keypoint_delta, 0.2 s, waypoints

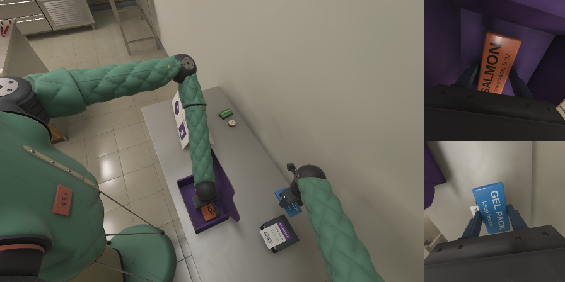R 319 783 277, 1 100 1, 91 -1 41, 54. L -9 995 328, 0 100 0, -91 0 -41, 70. Base. Camera 1814, 2 81 59, 100 -2 0

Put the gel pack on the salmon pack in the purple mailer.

R461464499505498503488500494 L501477501500499498499499500 B500500500
